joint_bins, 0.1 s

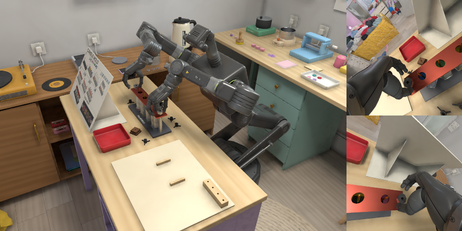R joints 150 35 -99 111 -93 97 -85, 535 -151 135, 0 0 -100, 92 -40 0, 43, tips 13 16 124, 24 73 125, 6 74 125, -10 40 66, -22 39 60. L joints 148 44 -97 114 88 -81 67, 534 125 137, 0 0 -100, -100 7 0, 43, tips 16 -16 124, 24 -74 126, 6 -74 125, -10 -40 66, -21 -39 60. Torso joints 70. Base. Camera 1010 1128 878, -40 -72 -57, -88 48 0

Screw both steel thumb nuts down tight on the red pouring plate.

126 127 128 122 126 127 124 76 128 129 128 128 128 128 128 128 128 128 128 128 128 128 128 126 128 128 123 127 129 123 76 128 127 128 128 128 128 128 128 128 128 128 128 128 128 128 128 128 128 128
